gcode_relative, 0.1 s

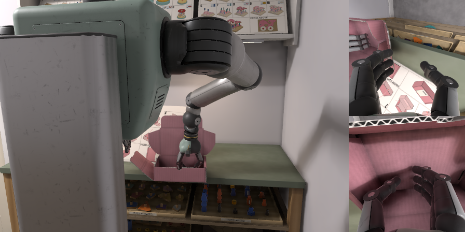R 592 -105 23, 11 8 -99, -12 99 6, 25, tips 0 -22 145, 23 19 147, 0 21 147, -23 21 147. L 532 189 110, 21 -44 -87, -4 89 -46, 57, tips 0 38 145, 23 -37 146, 0 -37 146, -23 -36 146. Base. Camera -551 -300 508, 95 21 -21, 21 -98 -2

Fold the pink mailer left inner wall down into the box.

T1 G91 G1 X0.2 Y-0.6 Z-0.2 A0.0 B0.0 C0.0 S35.3
T2 G91 G1 X0.0 Y0.0 Z0.0 A0.0 B0.0 C0.0 S57.6
